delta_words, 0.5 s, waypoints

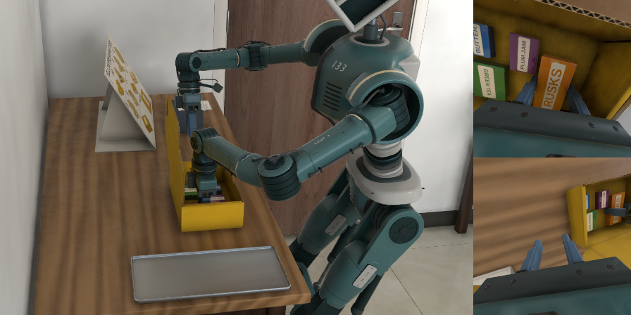R -97 854 1819, 7 95 -29, 21 -30 -93, 40. L -47 956 1548, 0 100 0, 21 0 -98, 54. Base. Camera 976, 2 46 89, 100 -4 0

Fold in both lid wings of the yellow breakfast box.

L right 0 open 11 B500500500
